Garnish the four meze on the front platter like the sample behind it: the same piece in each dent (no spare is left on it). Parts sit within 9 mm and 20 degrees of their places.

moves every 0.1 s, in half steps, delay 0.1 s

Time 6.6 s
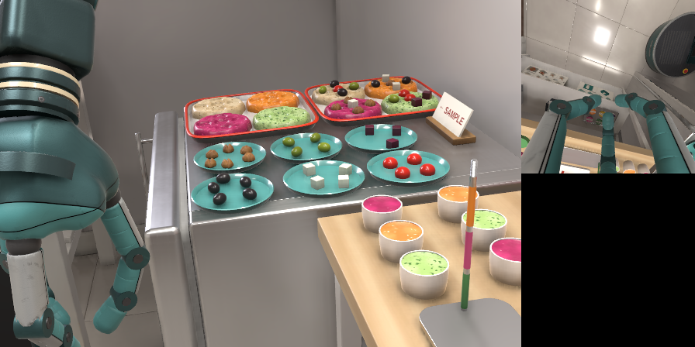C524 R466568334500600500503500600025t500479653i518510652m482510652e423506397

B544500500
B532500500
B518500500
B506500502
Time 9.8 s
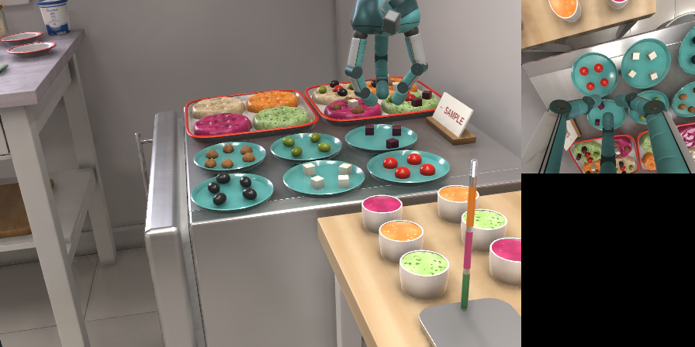C524 R541567465500600500417500556025t500479653i518510652m482510652e461506464

hold
hold
R500504500
R500518500e500518500
R500534500e500536500
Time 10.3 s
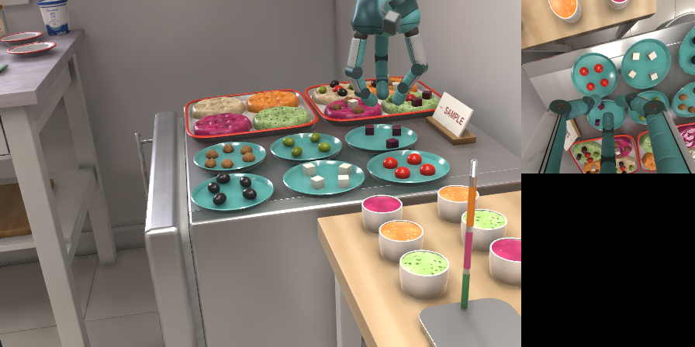C524 R541568465500600500417500556025t500479653i518510652m482510652e461507464

R500548500e500546500
R502548500e500544500
R500542500e500544500
R500528500e500538500
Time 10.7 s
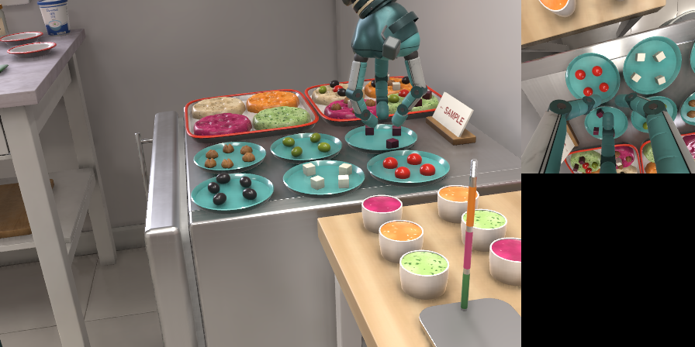C524 R541578465500600500417500557025t500479653i518510652m482510652e461517464

Re500518500
hold
hold
R498502500
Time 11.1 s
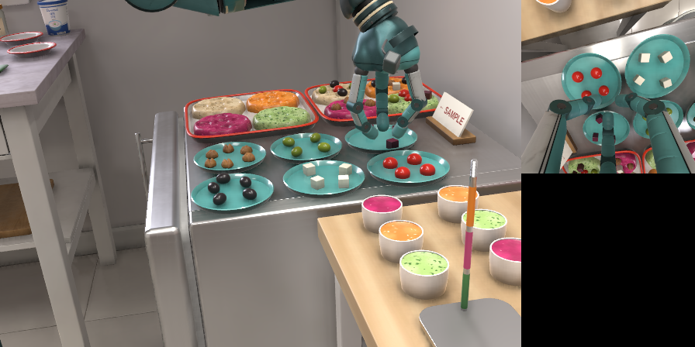C524 R541580465500600500418500557025t500479653i518510652m482510652e461519464

hold
R502504498500496500500
R507514497500486500500
R509522498500476500500
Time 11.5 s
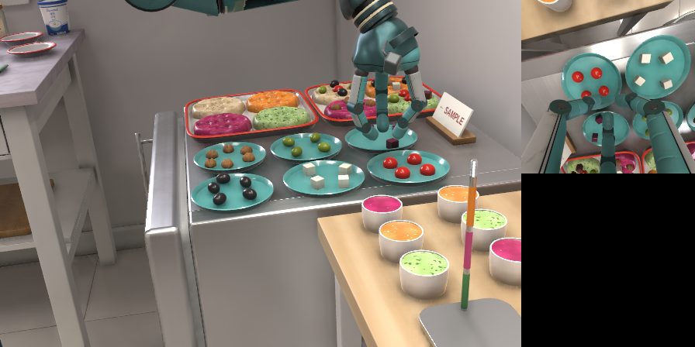C524 R541582465500600500415500553025t500479653i518510652m482510652e461519463

R509526498500474500500
R509528496500476500500
R507536497
R502540500
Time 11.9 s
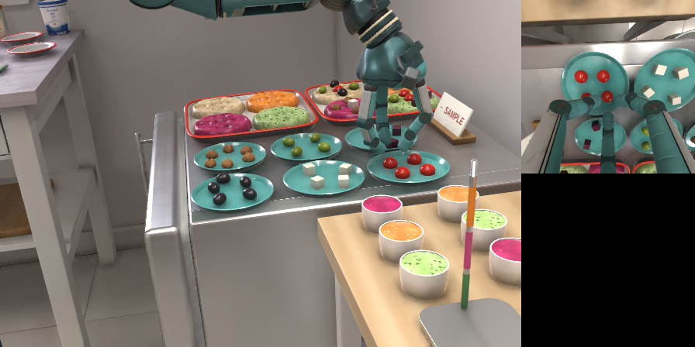C524 R543588464499600500408499539025t500479653i518510652m482510652e463517462

R500534502
R502522500
R500512500
hold
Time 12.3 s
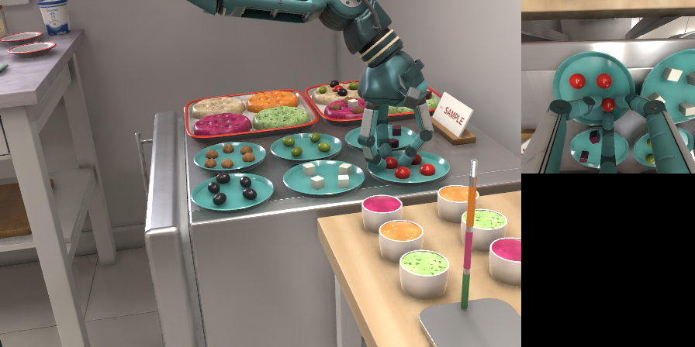C524 R543593465500600500408500539024t500480652i518510652m483510652e466512462

hold
Rt500504500i497498500m503498500
Rt500505500i496498500m504498500
Rt500505500
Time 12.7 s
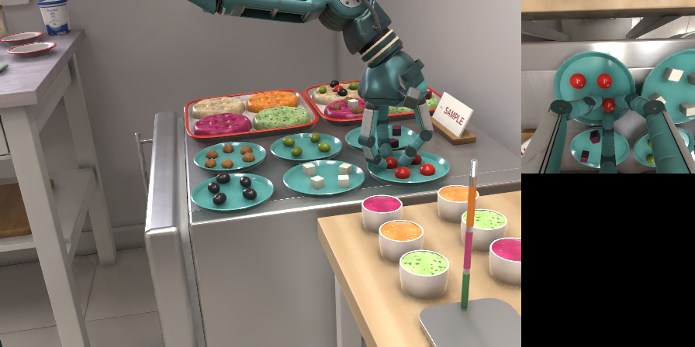C524 R543593465500600500408500539020t500483652i516509652m484509652e466513462

Rt500505500i496498500m504498500
Rt500501499i498499499m502499499
Rt500503498i496498498m504498498
R498502500
R498488500
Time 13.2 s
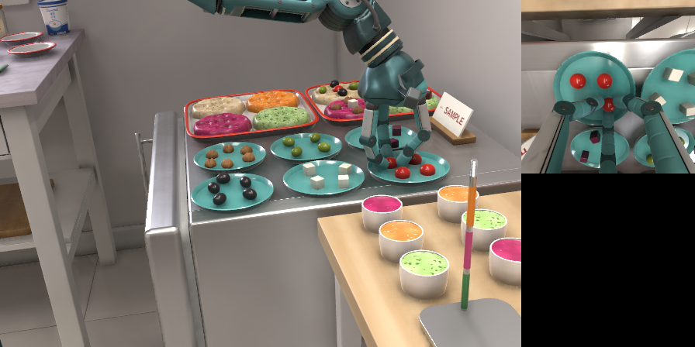C524 R543593465500600500408500539016t500484652i515509652m486508652e465513462

R495472503
R489460516
R477460532
R463468554
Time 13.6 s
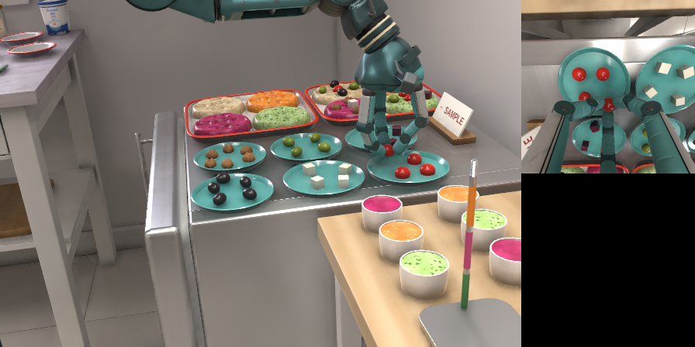C524 R541586468500600500408500539016t500484652i515509652m486508652e460521463

R450478570
R443486581
R440492586
R440498590
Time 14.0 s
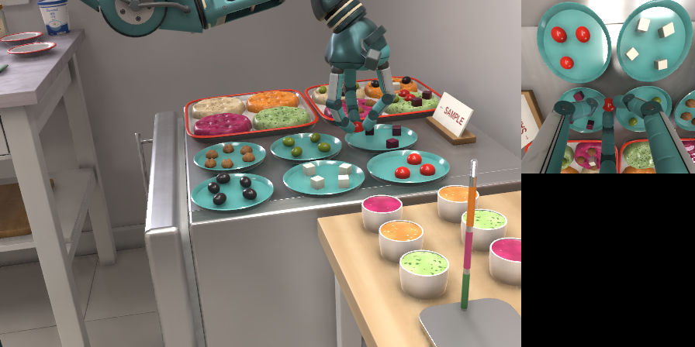C524 R529582484500600500408500539016t500484652i515509652m486508652e451529471

R438500590
R438500588
R438500588
R440500588
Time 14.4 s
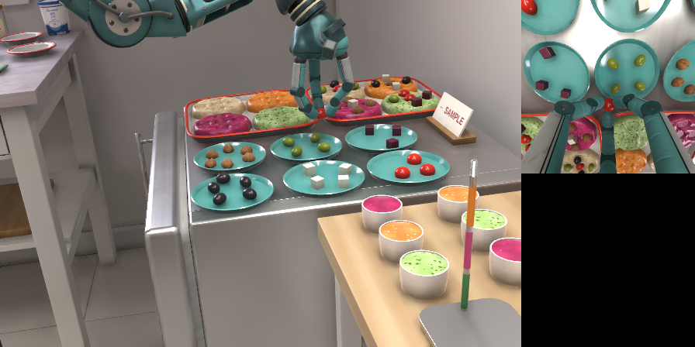C524 R516582503500600500408500539016t500485652i515509652m486508652e442533479

R440502588
R445504581
R452502568
R466502550
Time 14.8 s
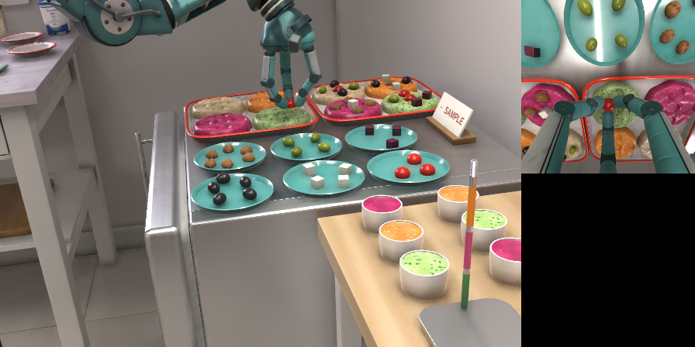C524 R503582522500600500408500539016t500485652i515509652m486508652e437534487

R480502531
R491502513
hold
R500500500
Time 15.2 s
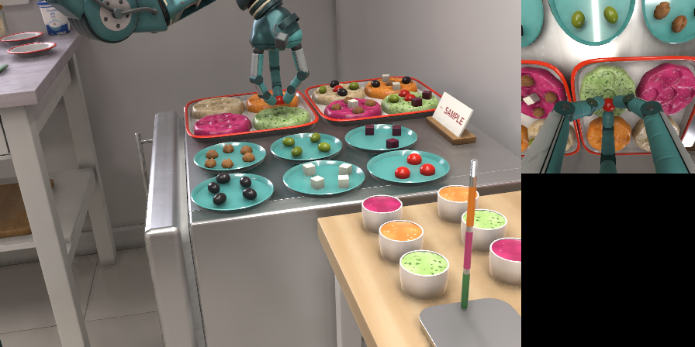C524 R502583524500600500408500539016t500485652i515509652m486508652e436533489

hold
R500502500
R500516498
R503528496500502500500
R503526496
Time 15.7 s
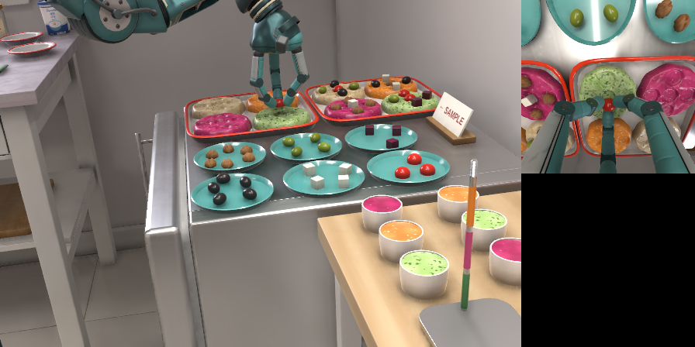C524 R502586524500600500408500540015t500485652i514508652m487508652e436533488

R500516498
Ri498499499
Rm501499500
hold
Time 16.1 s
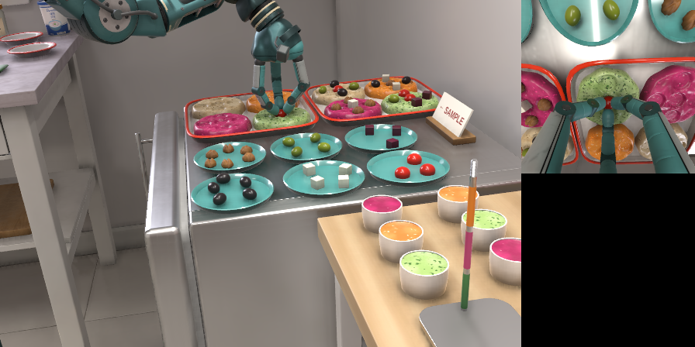C524 R502588524500600500408500540010t500487651i511507651m489506651e436534488

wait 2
R500500500
Rt500497501i502501501m497501500
Rt500494501i505503501m494503501
Rt500493502i507504502m493504502
Rt500495501m495503501
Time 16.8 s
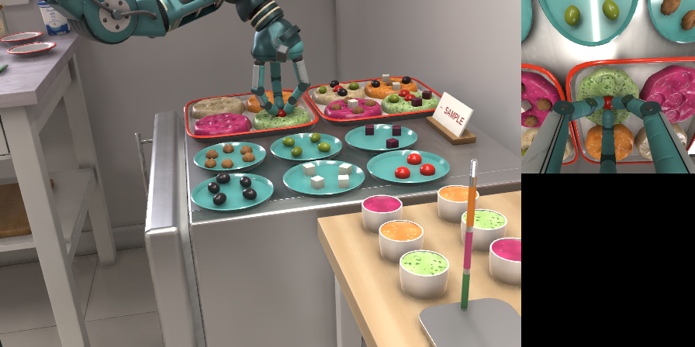C524 R502588524500600500408500540019t500482652i515509652m485509652e436534488

hold
hold
hold
R500492500
R500476500
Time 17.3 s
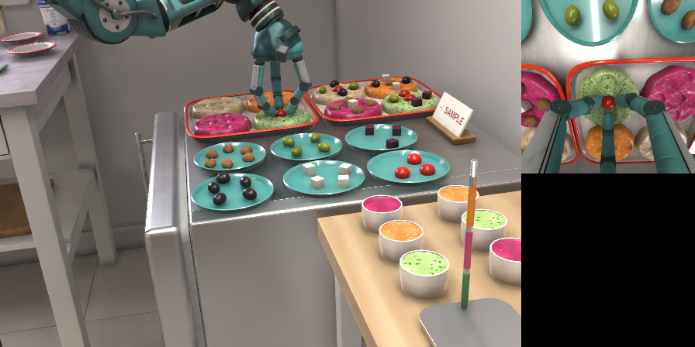C524 R502587524500600500408500540025t500479653i518510652m482510652e436534488

R502470492
R504478478500502500500
R507490454500504500500
R512494429500506500500
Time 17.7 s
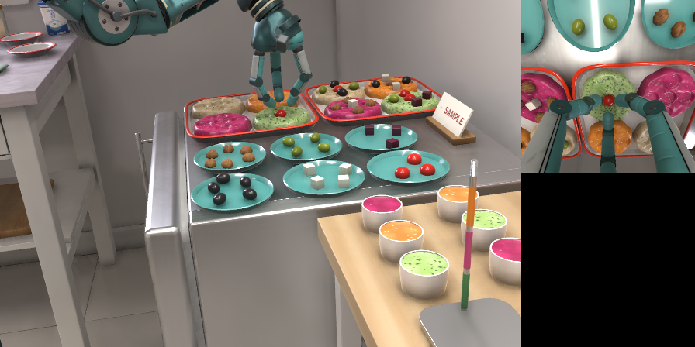C524 R503583519500600500409500541025t500479653i518510652m482510652e436535486

R514494409500508500500
R516496397500510500500
R515500391500510500500
R518500389500510500500
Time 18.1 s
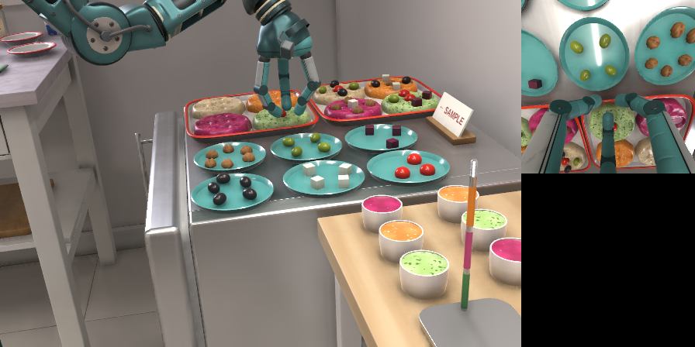C524 R506582498500600500412500547025t500479653i518510652m482510652e435540475

R518500389500510500500
R518500389498510500500
R516500389498510500500
R518500389500510500500
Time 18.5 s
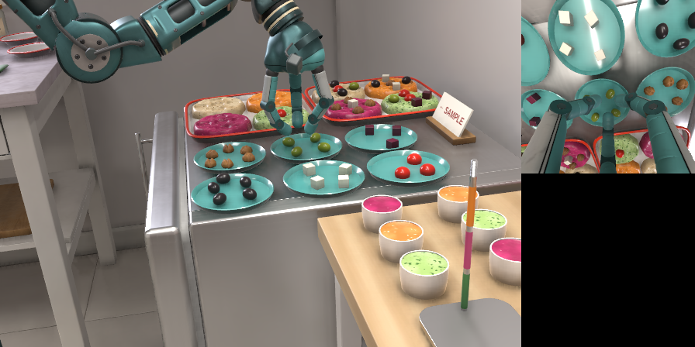C524 R509582475500600500415500553025t500479653i518510652m482510652e434543465

R517502393500508500500
R515506403498508500500
R513508421498508500500
R509510445
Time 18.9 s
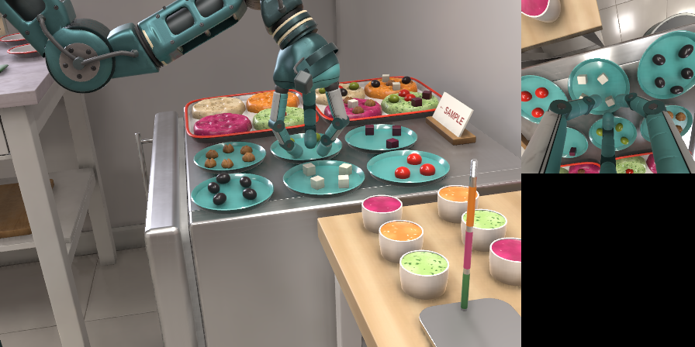C524 R513583454500600500419500559025t500479653i518510652m482510652e435543457

R507508467
R501506486500502500500
hold
hold
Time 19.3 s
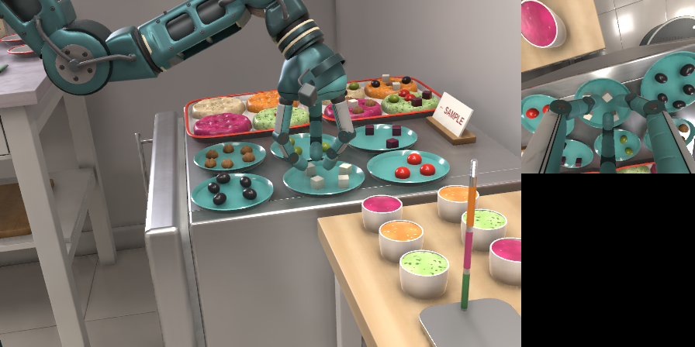C524 R513584450500600500420500560025t500479653i518510652m482510652e436543455

hold
R502518502498508500500
R504536503498514500500
R502538502500510500500
R502526500
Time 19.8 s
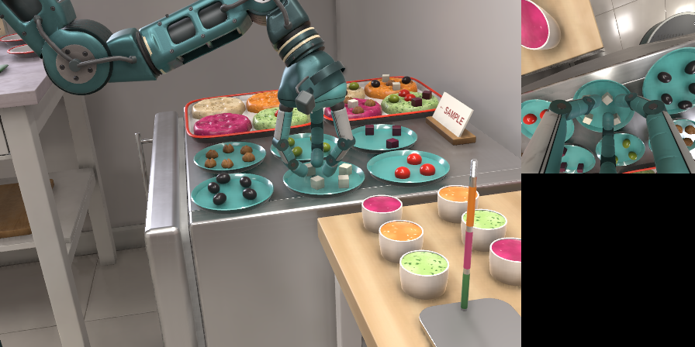C524 R514589450500600500424500564025t500479653i518510652m482510652e436543455

hold
R500504498
hold
hold
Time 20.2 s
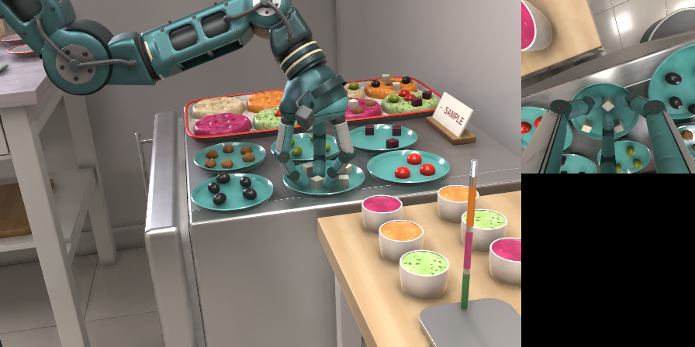C524 R514592450500600500424500565025t500479653i518510652m482510652e436543455

Rt500503500i498499500m502499500
Rt500505500i496498500m504498500
Rt500505500
Rt500505500i496497500m504498500
Rt500505500i496497500m504498500
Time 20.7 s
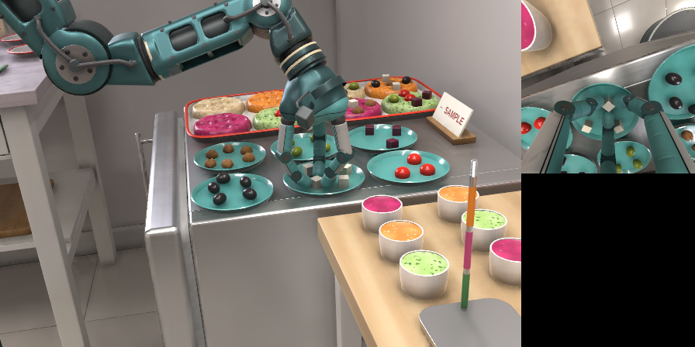C524 R514592450500600500424500565017t500484653i515509653m485508652e435543455

Rt500501499i499499499m501500499
Rt500503498i495497497m504498497
hold
R500498500i496498498m504498498
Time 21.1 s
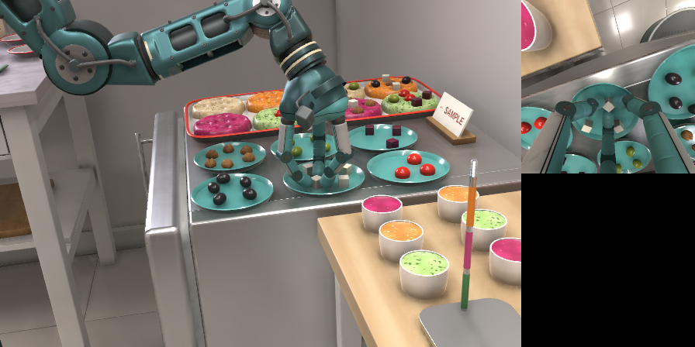C524 R514592450500600500424500565015t500485652i514508652m486508652e435543455

R500484500
R498470502
R491466513
R484468529
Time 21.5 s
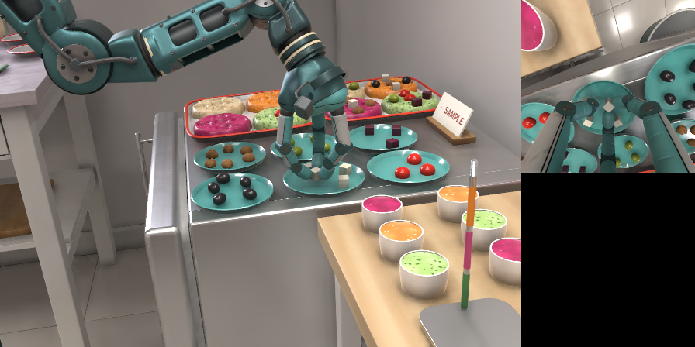C524 R513587451500600500424500565015t500485652i514508652m486508652e436543456

R472474550
R462480568
R454488581
R448494588
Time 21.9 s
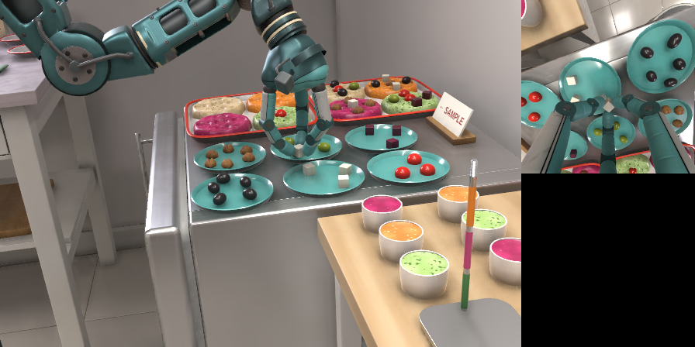C524 R506582464500600500424500565015t500485652i514508652m486508652e431545461

R447498592
R447500592
R450500590
R448500588
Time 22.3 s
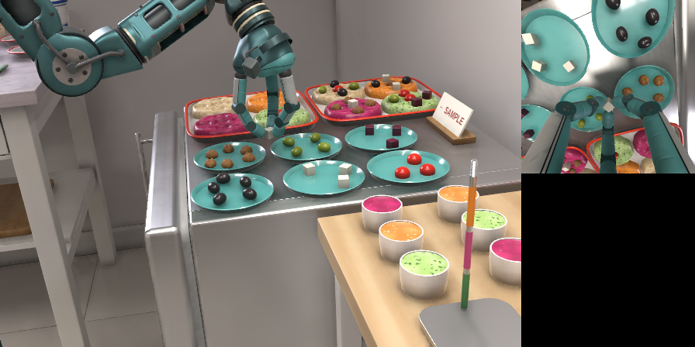C524 R495582484500600500424500565015t500485652i514508652m486508652e425547468

R448500588
R448502590
R450502590
R450502590
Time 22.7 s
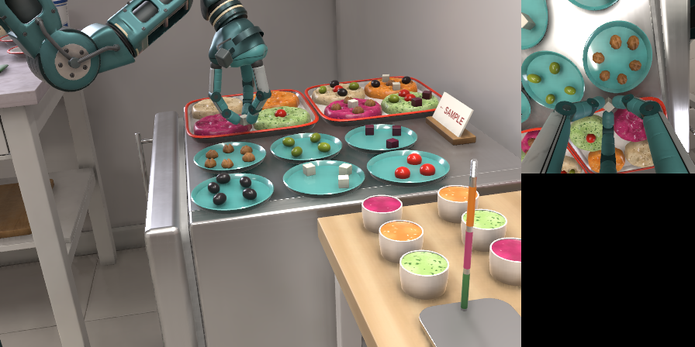C524 R484582503500600500424500565015t500485652i514508652m486508652e422547475

R453500583500502500500
R459500573
R469502553
R479502535
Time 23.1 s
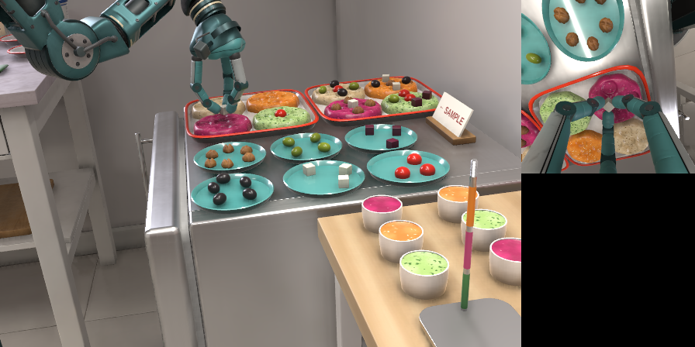C524 R475583518501600499424501566015t500485652i514508652m486508652e420545482

R491502517
hold
hold
hold
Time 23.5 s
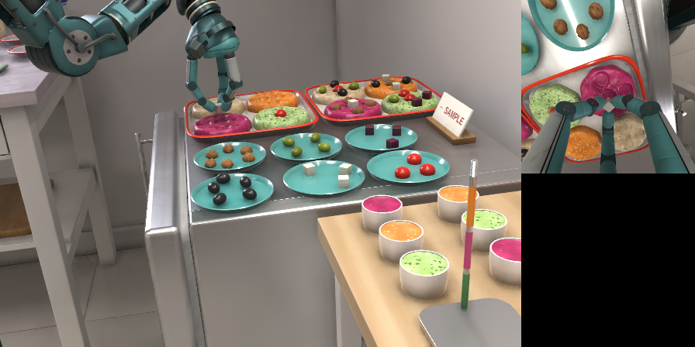C524 R474583520500600499424501565015t500485652i514508652m486508652e419544484

R500514498
R498526498
R498528498
R500518500
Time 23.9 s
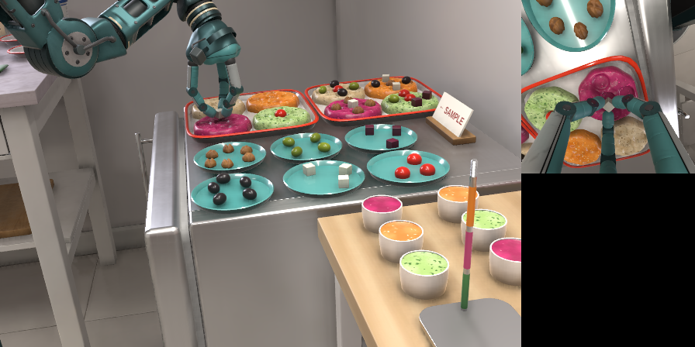C524 R473587520500600499424500565015t500485652i514508652m486508652e419545483

R502508500
hold
R500500500
hold
Ri497499499m502498500
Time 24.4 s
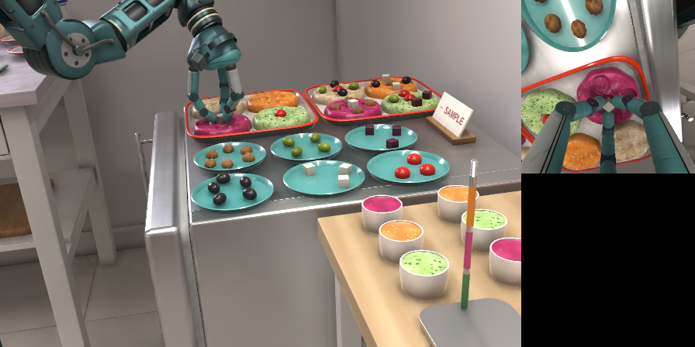C524 R474588520500600500424500565015t500485652i514508652m486508652e419545482

R500502500t500501500i499500500m501499500
Rt500499500i501500500m499500500
R500502500t500498500i501501500
R500498500t500498500i502501500m498501500
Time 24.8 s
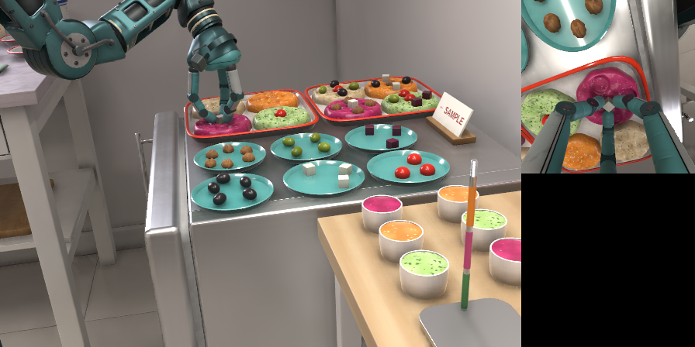C524 R474588520500600500424500565017t500484653i515509653m485509652e419545482

R500484500t500497500i502501500m498501500
R500470498502498500500t500497500i503502500m497502500
R505472487502496500500t500497500i502501500m498501500
R510482471500492500500
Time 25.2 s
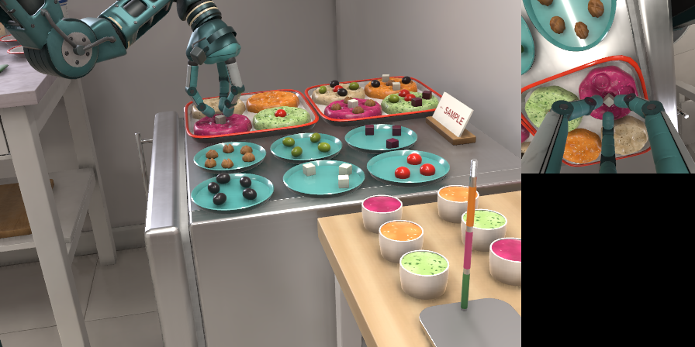C524 R474584519500600501423500564023t500481653i518510653m483510652e419545482

R520490451498486500500
R528494432500480500500t500499500
R530498418500476500500
R531498412500474500500
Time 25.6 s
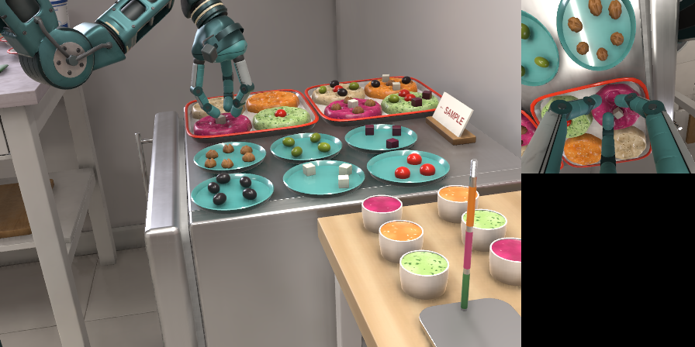C524 R479582506500600500416500554024t500479653i518510653m482510652e418548474

R530502418500476500500
R528506428500478500500
R523510447498484500500
R513510466498490500500
